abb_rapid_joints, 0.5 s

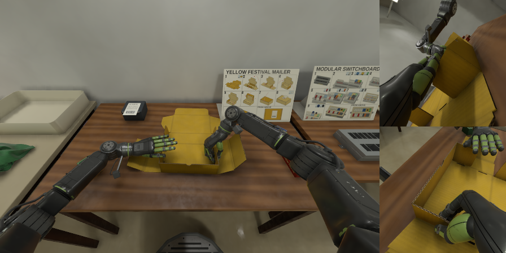R joints 62 27 -70 67 101 -88 -48, 447 -116 27, -42 -16 -89, -4 99 -16, 0, tips 16 38 124, 20 52 126, 5 53 126, -12 44 120, -27 49 109. L joints 27 40 -38 79 128 -57 -108, 483 131 21, 31 -61 -73, 5 78 -63, 26, tips 52 -107 70, 27 -143 97, 4 -154 102, -17 -142 101, -39 -121 88. Torso joints 393. Base. Head 0 45. Camera 101 0 585, 71 0 -71, 0 -100 0
T_ROB_R: MoveAbsJ [61.8,26.7,-69.5,66.5,100.5,-87.9,-48.2], vmax, fine, tool0;
T_ROB_R: g_MoveTo 0.0;
T_ROB_R: Set_thumb [15.5,37.8,124.4];
T_ROB_R: Set_index [20.4,52.4,125.9];
T_ROB_R: Set_middle [4.8,53.3,125.8];
T_ROB_R: Set_ring [-12.4,44.1,120.4];
T_ROB_R: Set_little [-27.3,49.4,109.0];
T_ROB_L: MoveAbsJ [26.6,40.3,-37.6,78.6,128.2,-57.2,-107.7], vmax, fine, tool0;
T_ROB_L: g_MoveTo 26.4;
T_ROB_L: Set_thumb [52.5,-107.2,70.1];
T_ROB_L: Set_index [26.6,-143.5,96.8];
T_ROB_L: Set_middle [4.4,-153.6,102.2];
T_ROB_L: Set_ring [-17.3,-141.9,101.3];
T_ROB_L: Set_little [-39.2,-120.6,88.3];
Set_torso [393.2];
Set_base [0.0,0.0,0.0];
Set_head [0.0,45.0];

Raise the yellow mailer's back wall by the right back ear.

T_ROB_R: MoveAbsJ [65.3,27.7,-69.6,70.1,102.8,-89.8,-44.0], vmax, fine, tool0;
T_ROB_R: g_MoveTo 32.8;
T_ROB_R: Set_thumb [15.3,24.3,124.6];
T_ROB_R: Set_index [21.4,69.2,125.0];
T_ROB_R: Set_middle [4.5,76.2,124.1];
T_ROB_R: Set_ring [-12.3,74.9,120.2];
T_ROB_R: Set_little [-27.2,71.1,109.0];
T_ROB_L: MoveAbsJ [26.1,39.4,-37.8,77.5,127.1,-56.5,-110.1], vmax, fine, tool0;
T_ROB_L: g_MoveTo 36.5;
T_ROB_L: Set_thumb [61.0,-97.2,81.5];
T_ROB_L: Set_index [27.0,-143.2,97.2];
T_ROB_L: Set_middle [4.2,-153.1,102.6];
T_ROB_L: Set_ring [-18.1,-145.0,97.2];
T_ROB_L: Set_little [-40.2,-122.9,84.9];
Set_base [0.1,0.0,0.0];
